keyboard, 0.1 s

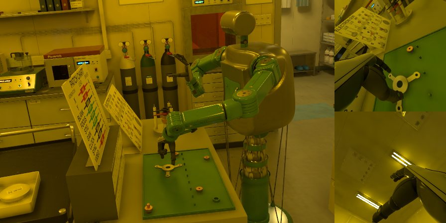R 6 354 1898, -91 -36 -22, 35 -93 8, 96, tips 15 -12 123, 21 106 124, 4 106 125. L -49 641 1306, 0 100 0, 58 0 -82, 42, tips 15 -8 125, 15 -86 125, 7 -44 75. Base. Camera 702, -2 31 95, 100 8 0

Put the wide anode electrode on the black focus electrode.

L> f5
